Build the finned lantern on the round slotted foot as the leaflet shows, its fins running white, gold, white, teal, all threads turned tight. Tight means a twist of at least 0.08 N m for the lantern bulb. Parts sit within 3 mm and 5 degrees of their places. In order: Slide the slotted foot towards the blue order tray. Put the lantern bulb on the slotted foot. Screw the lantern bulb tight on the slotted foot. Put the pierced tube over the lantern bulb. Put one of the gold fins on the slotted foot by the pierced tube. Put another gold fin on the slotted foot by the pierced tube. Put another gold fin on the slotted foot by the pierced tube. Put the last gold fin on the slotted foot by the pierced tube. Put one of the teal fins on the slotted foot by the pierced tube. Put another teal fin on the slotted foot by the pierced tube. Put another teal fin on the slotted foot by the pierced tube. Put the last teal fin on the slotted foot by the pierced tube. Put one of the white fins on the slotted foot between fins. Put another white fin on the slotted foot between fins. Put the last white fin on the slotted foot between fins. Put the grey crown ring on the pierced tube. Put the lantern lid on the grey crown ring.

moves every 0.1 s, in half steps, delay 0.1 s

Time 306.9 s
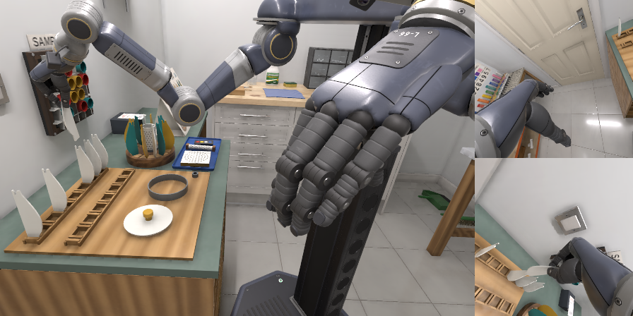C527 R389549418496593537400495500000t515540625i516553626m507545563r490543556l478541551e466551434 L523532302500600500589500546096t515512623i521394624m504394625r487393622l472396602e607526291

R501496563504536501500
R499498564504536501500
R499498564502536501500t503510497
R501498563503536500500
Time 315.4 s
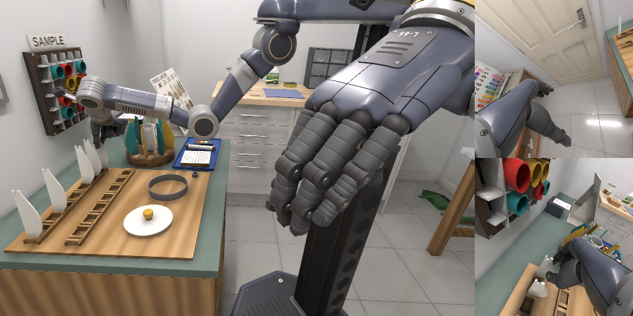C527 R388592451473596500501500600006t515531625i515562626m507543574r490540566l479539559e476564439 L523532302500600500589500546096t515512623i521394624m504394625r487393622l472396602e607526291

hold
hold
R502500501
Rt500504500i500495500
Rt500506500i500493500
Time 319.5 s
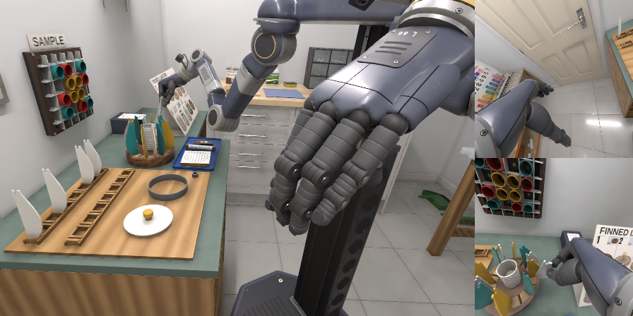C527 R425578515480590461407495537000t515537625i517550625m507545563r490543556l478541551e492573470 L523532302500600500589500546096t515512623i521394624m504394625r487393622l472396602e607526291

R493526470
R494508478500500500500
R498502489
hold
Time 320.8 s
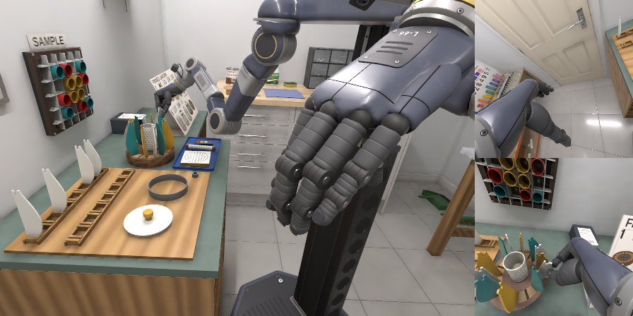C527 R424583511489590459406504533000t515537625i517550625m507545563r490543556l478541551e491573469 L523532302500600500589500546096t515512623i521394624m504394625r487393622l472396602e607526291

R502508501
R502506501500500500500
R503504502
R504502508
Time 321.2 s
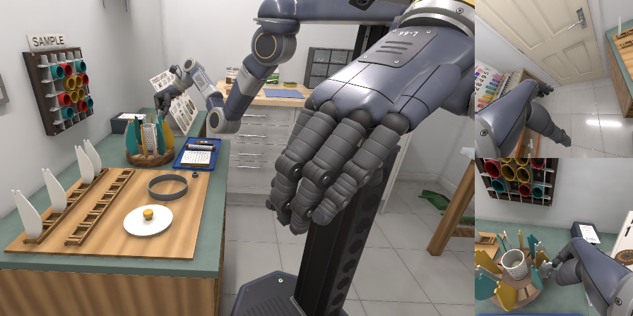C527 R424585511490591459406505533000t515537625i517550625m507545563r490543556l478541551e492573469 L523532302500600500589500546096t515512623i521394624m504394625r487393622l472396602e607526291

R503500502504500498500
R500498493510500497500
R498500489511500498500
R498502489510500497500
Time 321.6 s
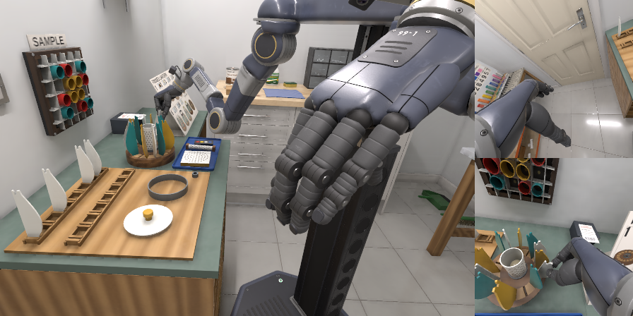C527 R424585511491592462406505534000t515537625i517550625m507545563r490543556l478541551e492573469 L523532302500600500589500546096t515512623i521394624m504394625r487393622l472396602e607526291

R498502489510500497500
R498504489510500497500
R498504489508500499500
R499506492507500498500
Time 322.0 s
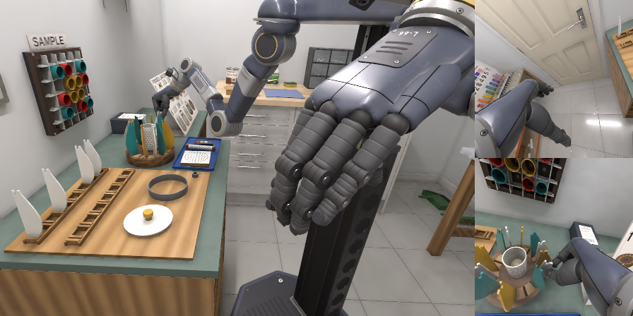C527 R423586509494595470406504534000t516537625i517550625m507545563r490543556l478541551e494575466 L523532302500600500589500546096t515512623i521394624m504394625r487393622l472396602e607526291

R501508496504500498500
R501508496
R501508498502500501500
hold
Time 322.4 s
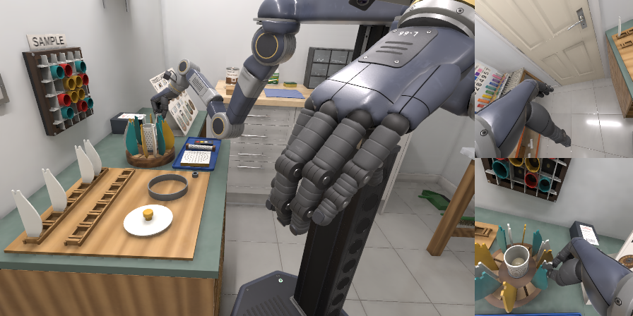C527 R423588507495596472406505534000t516537625i517550625m507545563r490543556l478541551e495576465 L523532302500600500589500546096t515512623i521394624m504394625r487393622l472396602e607526291

R503502500
hold
hold
Rt501508498i500497499
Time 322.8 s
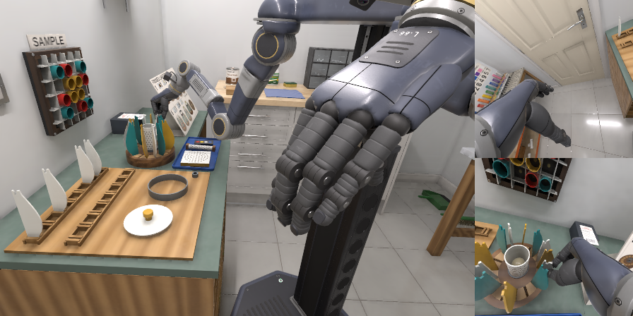C527 R423589507494596473406504534000t516537625i517550625m507545563r490543556l478541551e495576464 L523532302500600500589500546096t515512623i521394624m504394625r487393622l472396602e607526291

Rt500502500i500499500
Rt500499500i500501500
Rt500498500i500503501
Rt500497499i499504501
R502500501t500496499i499508501m500500501r500500501l500500501
Rt500492499i498512500m500499505r500500503l500500503
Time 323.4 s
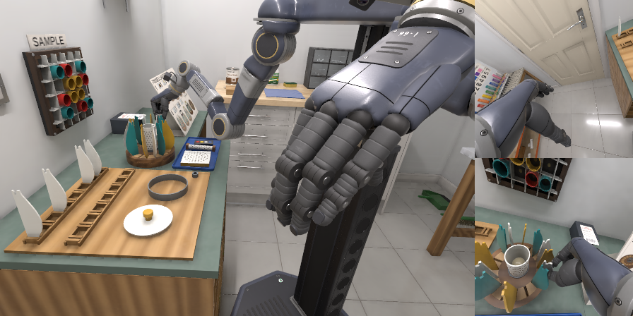C527 R423589507494596473406504534000t515534625i517552626m507545563r490543556l478541551e495576464 L523532302500600500589500546096t515512623i521394624m504394625r487393622l472396602e607526291

Rt500496500m500498507r500499504l500499503
Rt500501500i499506499m500498508r500498507l501498505
Rt500503500m499500505r500499504l500499503
Rm500499503r500501503l500500503
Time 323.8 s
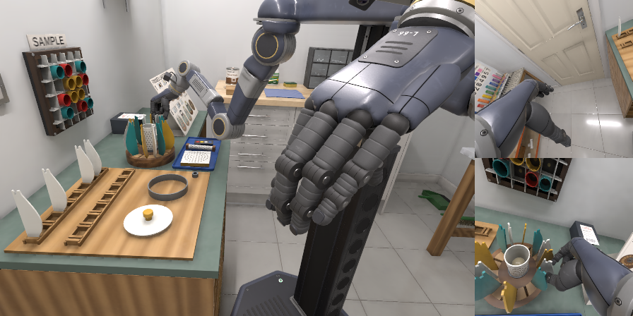C527 R423589507494596473406504534007t515530624i515562626m507543571r490541562l478540556e495576464 L523532302500600500589500546096t515512623i521394624m504394625r487393622l472396602e607526291

Rm500500502r500500502l500500502
Rm500500502r500500502
R502498501
R502490507r500499501l501500501
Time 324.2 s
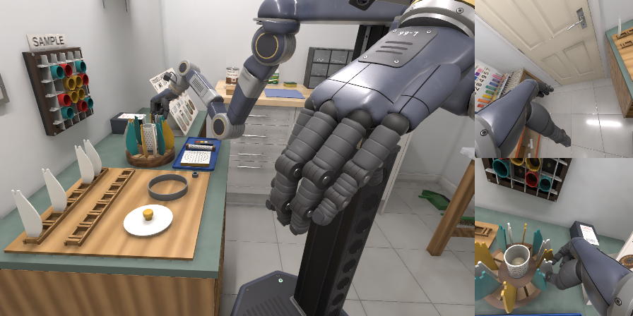C527 R423589507494596473406504534006t515531624i515562626m506543574r490541564l478540558e495576464 L523532302500600500589500546096t515512623i521394624m504394625r487393622l472396602e607526291

R509472524r500499501
R513452537501496498500
R508432526504484498500r500500501l500499501e469470544
R501428498507474498500
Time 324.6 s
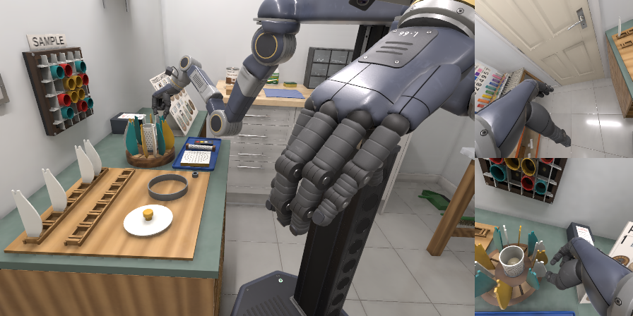C527 R424581512496596474405504532006t515531624i515562626m506543574r490540566l479540559e490572471 L523532302500600500589500546096t515512623i521394624m504394625r487393622l472396602e607526291

R494448461508470499500
R487472428510468500500
R483486410510466500500
R482494404510464500500
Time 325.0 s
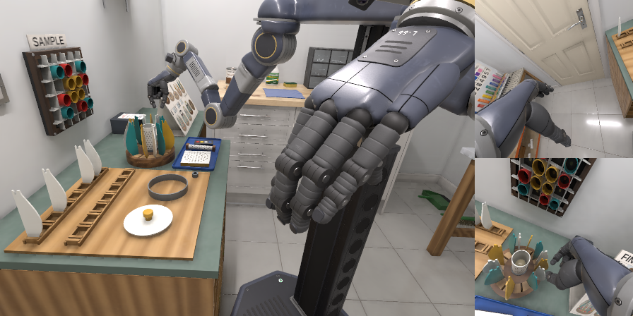C527 R422571502502598480400503509006t515531624i515562626m506543574r490540566l479539560e487570470 L523532302500600500589500546096t515512623i521394624m504394625r487393622l472396602e607526291

R483498402509464502500
R481498401508466503500
R481500401509466502500
R481500401509466502500
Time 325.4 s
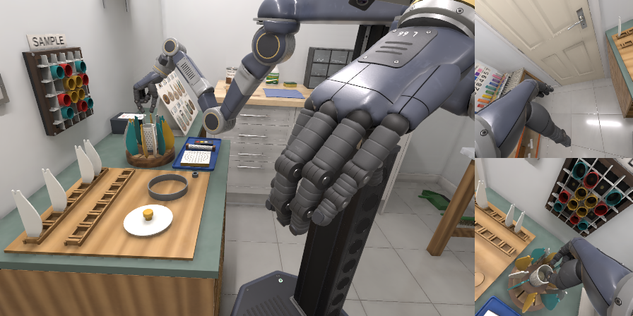C527 R417571480505599489402503482006t515531624i515562626m506543574r490540566l479539560e487572464 L523532302500600500589500546096t515512623i521394624m504394625r487393622l472396602e607526291

R482498400508466503500
R484498401508466506500
R483498402508466506500
R483500402508466506500
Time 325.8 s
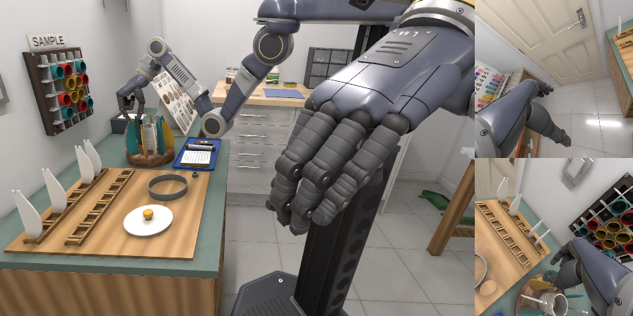C527 R414571461505600497409503460006t515531624i515562626m506543574r490540566l479539560e486572460 L523532302500600500589500546096t515512623i521394624m504394625r487393622l472396602e607526291

R483500402507466508500
R483500402505466506500
R483504402505466506500
R483506402507466508500
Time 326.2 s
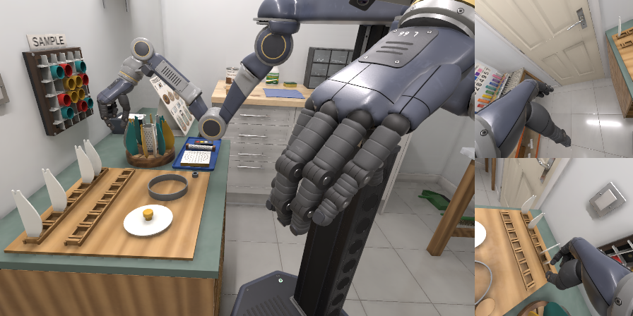C527 R408571436500600504424502435006t515531624i515562626m506543574r490540566l479539560e482570454 L523532302500600500589500546096t515512623i521394624m504394625r487393622l472396602e607526291

R483510405506466509500
R485514406503466510500
R485516406503466510500
R483518405503466510500
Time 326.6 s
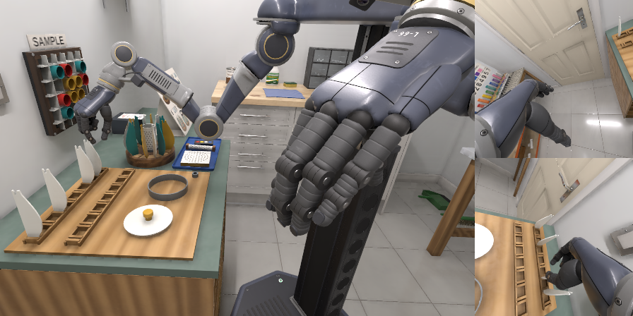C527 R404574414492599507444502417006t515531624i515562626m506543574r490540566l479539560e479568449 L523532302500600500589500546096t515512623i521394624m504394625r487393622l472396602e607526291

R483520405503466510500
R485522406503466510500
R484524408502466511500
R484524408500466513500
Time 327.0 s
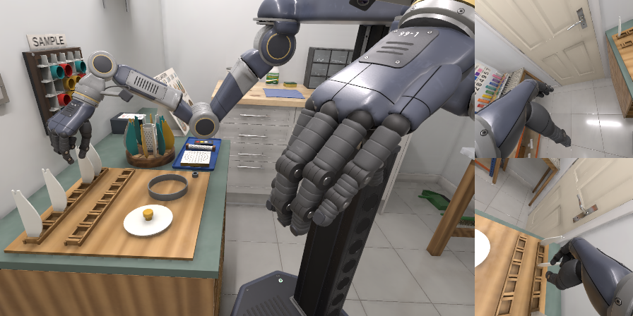C527 R400579393483598507468502405006t515531624i515562626m506543574r490540566l479539560e474563442 L523532302500600500589500546096t515512623i521394624m504394625r487393622l472396602e607526291

R482524407499466512500
R479526412500468510500
R472530427498472509500
R468534446497480508500
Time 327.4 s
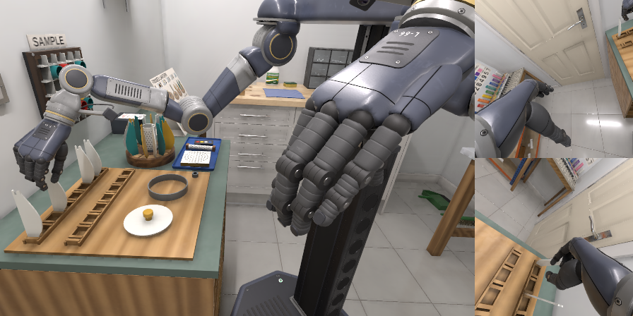C527 R395585372475597503493501400006t515531624i515562626m506543574r490540566l479539560e469555433 L523532302500600500589500546096t515512623i521394624m504394625r487393622l472396602e607526291

R469530474498490506500
R475522496
R486510505
R496502505
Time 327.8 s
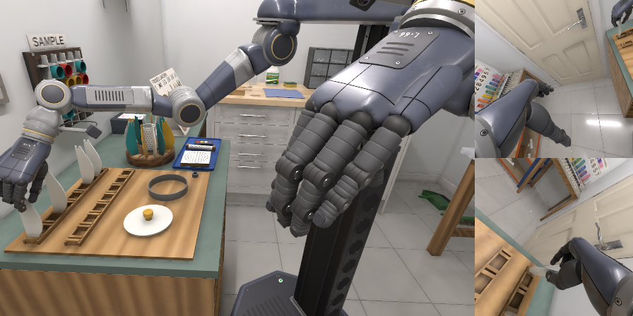C527 R388592367472596501500501400006t515531624i515562626m506543574r490540566l479539560e466550430 L523532302500600500589500546096t515512623i521394624m504394625r487393622l472396602e607526291

hold
hold
R500498503
hold
Rt500504500i501494499
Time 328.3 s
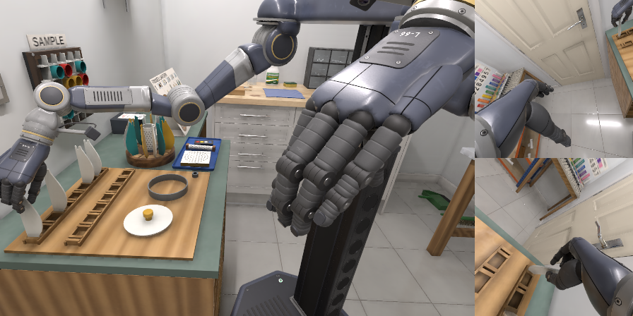C527 R388592367472596500500500400006t515531624i515562626m506543574r490540566l479539560e466550430 L523532302500600500589500546096t515512623i521394624m504394625r487393622l472396602e607526291

hold
Rt500504500i501494500
Rt500504500i500496500
Rt500504500i500496500
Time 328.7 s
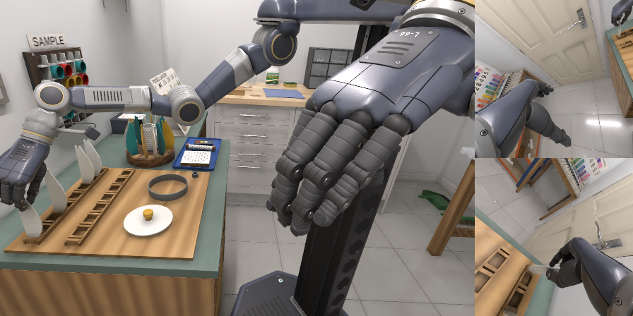C527 R388592367472596500500500400000t515535624i516556626m506543574r490540566l479539560e466550430 L523532302500600500589500546096t515512623i521394624m504394625r487393622l472396602e607526291

Rt500504500i500495500
Rt500504500
Rt500502499i501497499
Rt500507498i501493497m500500498r500500497l500501498
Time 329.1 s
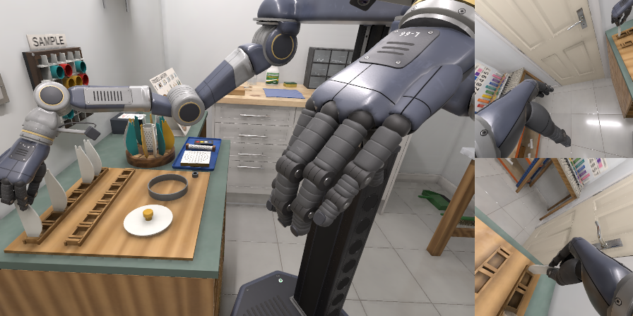C527 R388591367472596500500500400000t515538625i516553626m506543574r490540566l479539560e466550430 L523532302500600500589500546096t515512623i521394624m504394625r487393622l472396602e607526291

Rt501508497i502493497m500500497l501500497
Rt501514496i501494497m500500497r500500497l501501497
Rt501513497i501493498m500500497r500500497l501501497
Rm500500497r500500497
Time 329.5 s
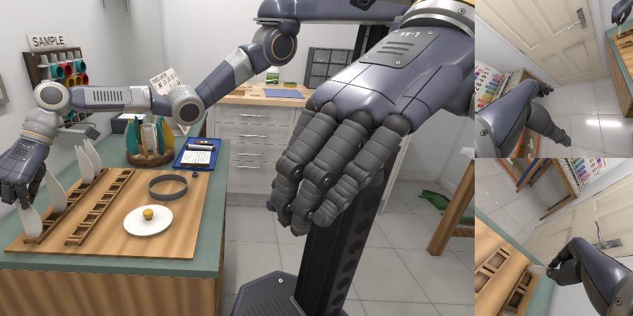C527 R388591367472596500500500400000t515538625i517551625m506543571r490540563l479540556e466550430 L523532302500600500589500546096t515512623i521394624m504394625r487393622l472396602e607526291

Ri501492497m500500497r500500497l500500498
Rm500500497r500500497l500500498
hold
R503492502i502489496m500500497r500501497l500501498
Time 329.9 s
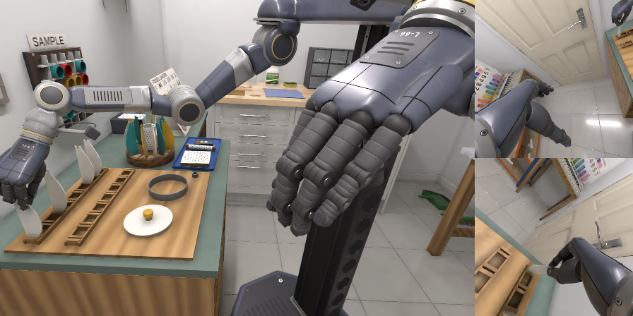C527 R388591367472596500500500400000t515540625i516553626m506543567r490540559l479540554e466550430 L523532302500600500589500546096t515512623i521394624m504394625r487393622l472396602e607526291

R509468502500504500500
R520452503500512500500
R541456505499522502500m500501498r499501499l500501498
R554468511499530502500
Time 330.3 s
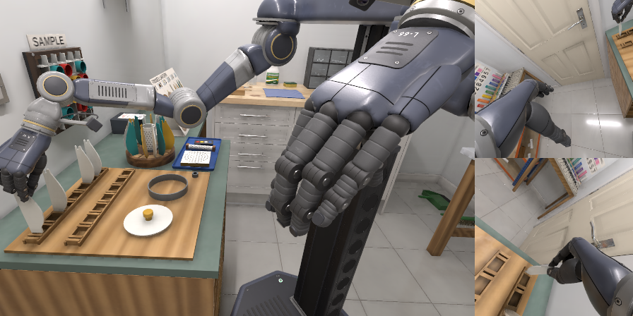C527 R391585367472596502493500400000t515540625i517553626m506543565r490541557l478541552e467551431 L523532302500600500589500546096t515512623i521394624m504394625r487393622l472396602e607526291

R552476517500534503500
R542482527500536503500t502511496m500501499r500501499
R531488538500536503500
R523490550500536503500
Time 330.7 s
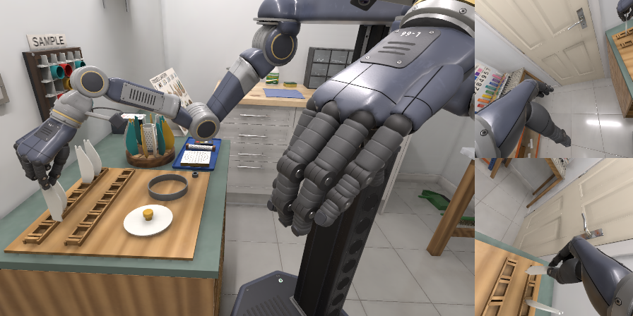C527 R401580372471595509467499406000t515540625i517553626m506545563r490542556l478542551e476563435 L524532302500600500589500546096t515512623i521394624m504394625r487393622l472396602e607526291

R515494561500536503500
R507498568500536503500
R505498571500536503500
R505498571502534504500
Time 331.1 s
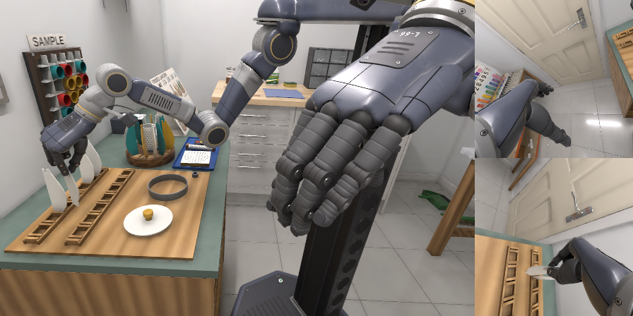C527 R404579387472594518440497420000t515540625i517553626m506545563r490542556l478542551e484571440 L523532302500600500589500546096t515512623i521394624m504394625r487393622l472396602e607526291

R503500570503534502500
R503500570503536502500
R503498570503536502500
R505498571502534504500
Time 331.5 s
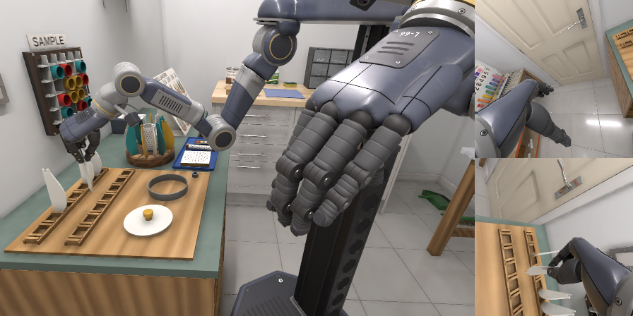C527 R405579401476594526422497437000t515540625i517553626m506545563r490542556l478542551e488574442 L523532302500600500589500546096t515512623i521394624m504394625r487393622l472396602e607526291

R505498571500534503500
R503498570502536501500
R502498571504536501500
R502500571503536502500
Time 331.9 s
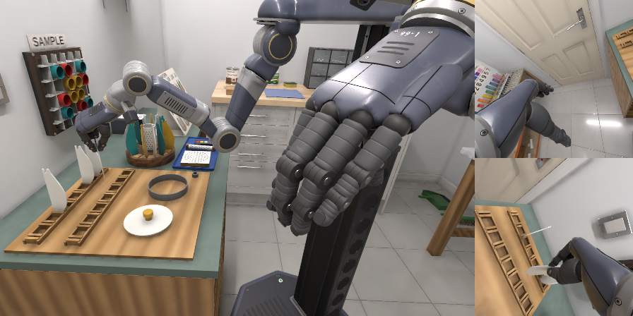C527 R406578419483593533407496463000t515540625i517553626m506545563r490542556l478542551e492576444 L523532302500600500589500546096t515512623i521394624m504394625r487393622l472396602e607526291

R505500571503536502500
R505498571504534501500
R503498570504534501500
R502498571503536502500
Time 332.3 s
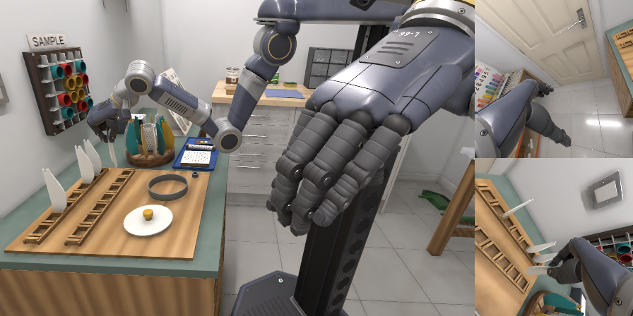C527 R407578434491592539401495489000t515540625i517553626m506545563r490542556l478542551e494577445 L523532302500600500589500546096t515512623i521394624m504394625r487393622l472396602e607526291

R502498571503536502500e494498511
R503500570504536501500t503510497r500501500e492496511
R505500571504536501500
R505502571503534500500
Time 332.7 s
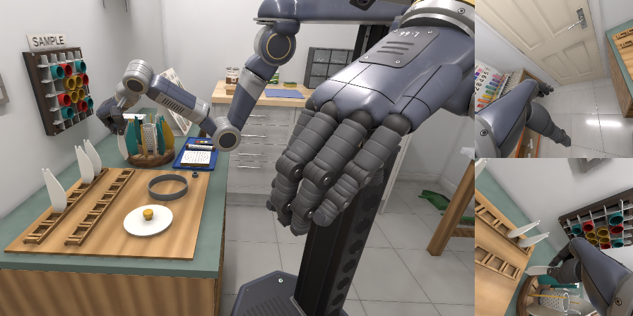C527 R408578448501591542401494514000t515540625i517553626m506545563r490543556l478542551e493576447 L523532302500600500589500546096t515512623i521394624m504394625r487393622l472396602e607526291

R509508569503528500500
R513514562503522500500
R513514550502512501500
R509510534
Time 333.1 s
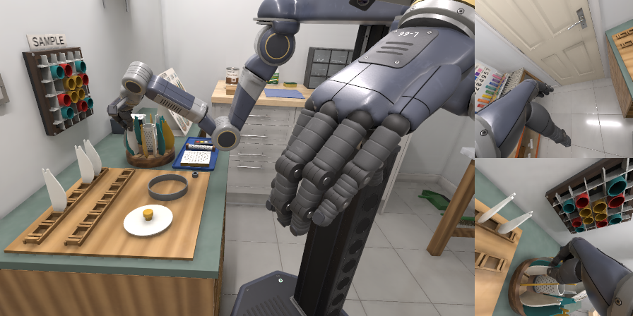C527 R410581463509590543406494533000t515539625i517552626m506545563r490543556l478542551e494577449 L523532302500600500589500546096t515512623i521394624m504394625r487393622l472396602e607526291

R507506518
R504502505
hold
R500500503
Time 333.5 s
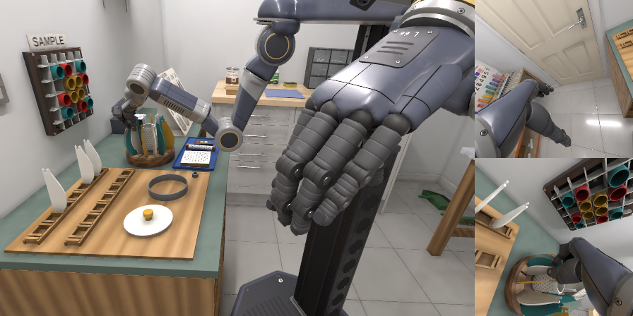C527 R411582465509590543406493533000t515539625i517552626m506545563r490543556l478542551e495578450 L523532302500600500589500546096t515512623i521394624m504394625r487393622l472396602e607526291

hold
hold
R502500501501500498500
R503504500502496497500
R501510498502492497500
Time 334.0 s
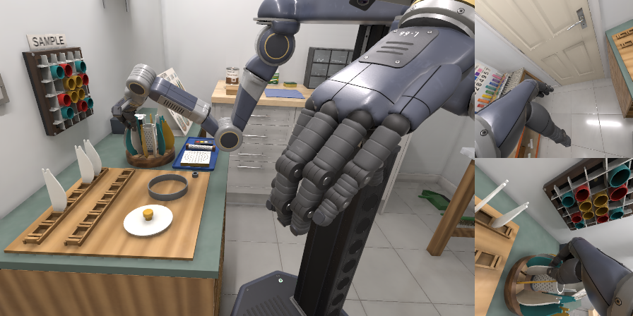C527 R411582465509590543406494533000t515539625i517552626m506545563r490543556l478542551e496578450 L523532302500600500589500546096t515512623i521394624m504394625r487393622l472396602e607526291

R502512501501494498500
R502510501
R502508501
R502508501
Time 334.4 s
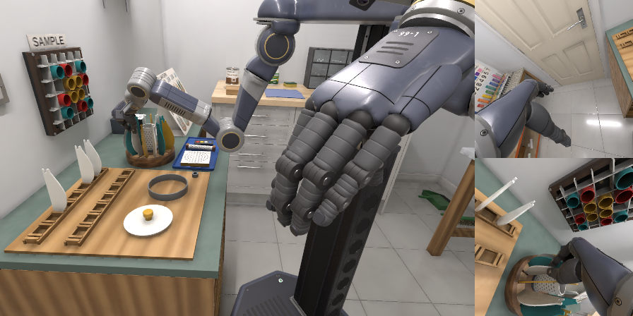C527 R411585465509589545405495529000t515539625i517552626m506545563r490543556l478542551e497578450 L523532302500600500589500546096t515512623i521394624m504394625r487393622l472396602e607526291

R501506498
R499502494
R500500497497500500500
R502498507493500502500
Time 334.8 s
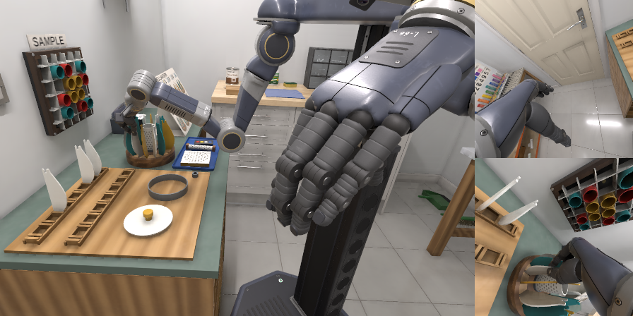C527 R411586464509589544405495529000t515539625i517552626m506545563r490543556l478542551e497578450 L523532302500600500589500546096t515512623i521394624m504394625r487393622l472396602e607526291

R505498514490500503500
R505500516488500503500
R505504514488500503500
R504504511490500503500
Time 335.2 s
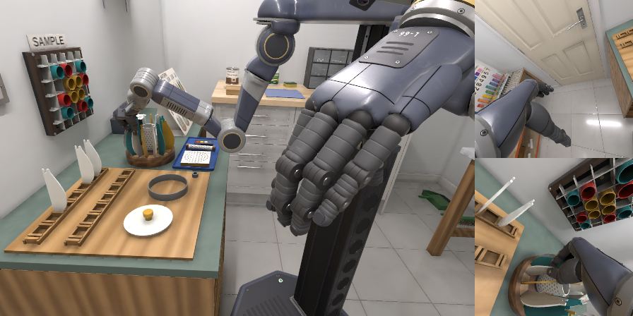C527 R411586466507592538405495530000t515539625i517552626m506545563r490543556l478542551e498579450 L523532302500600500589500546096t515512623i521394624m504394625r487393622l472396602e607526291

R505504514492500501500
R503506512493500502500
R502508507
R504508505497500500500
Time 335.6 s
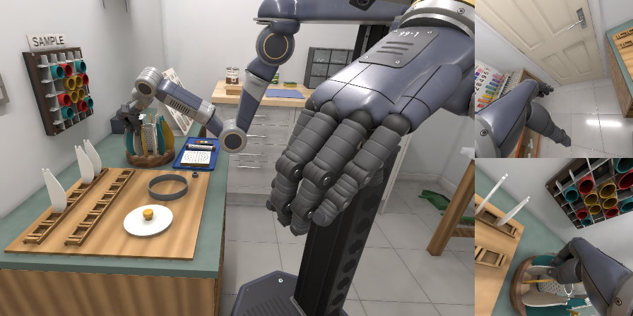C527 R412588468506595532405495530000t515539625i517552626m506545563r490543556l478542551e500580451 L523532302500600500589500546096t515512623i521394624m504394625r487393622l472396602e607526291

R504508505497500500500
R502506504
hold
R502500501
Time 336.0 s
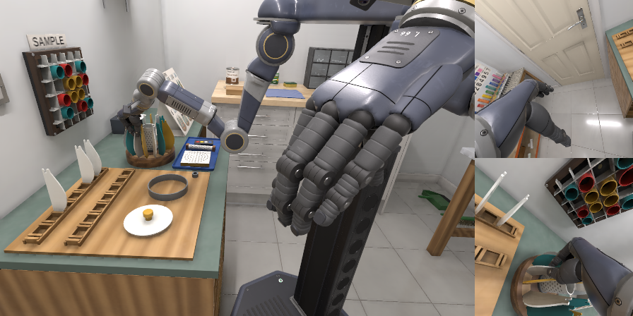C527 R412588469505595531405495530000t515540625i517552626m506545563r490543556l478542551e501580451 L524532302500600500589500546096t515512623i521394624m504394625r487393622l472396602e607526291

hold
hold
hold
R502500501
